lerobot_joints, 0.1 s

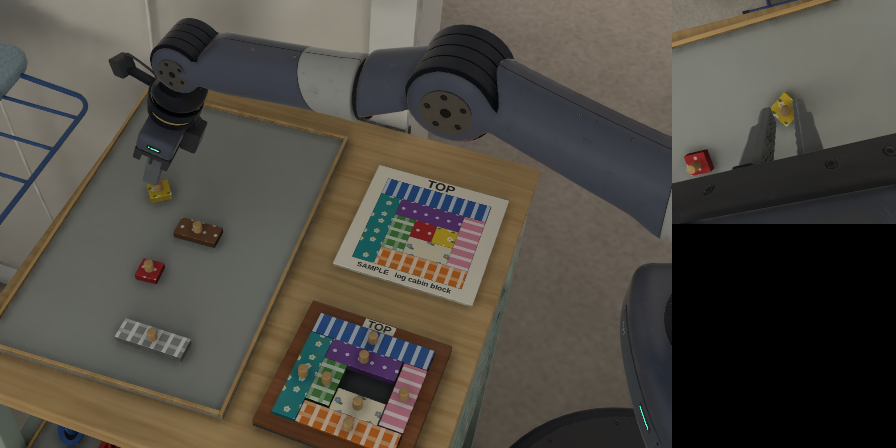R joints 24 83 15 2 64 -8, 752 -303 57, 29 -9 -95, -29 -96 1, 20. Torso joints 538. Base. Camera 542 641 1060, -2 -64 -77, -100 2 1
{"j1.pos": 24.3, "j2.pos": 83.0, "j3.pos": 15.2, "j4.pos": 2.3, "j5.pos": 64.1, "j6.pos": -8.4, "grip.pos": 18, "t1.pos": 538.0, "forward.pos": 0.0, "left.pos": 0.0, "turn_left.pos": 0.0}

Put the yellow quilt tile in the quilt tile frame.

{"j1.pos": 24.3, "j2.pos": 83.2, "j3.pos": 15.3, "j4.pos": 2.3, "j5.pos": 63.8, "j6.pos": -8.4, "grip.pos": 18, "t1.pos": 538.0, "forward.pos": 0.0, "left.pos": 0.0, "turn_left.pos": 0.0}
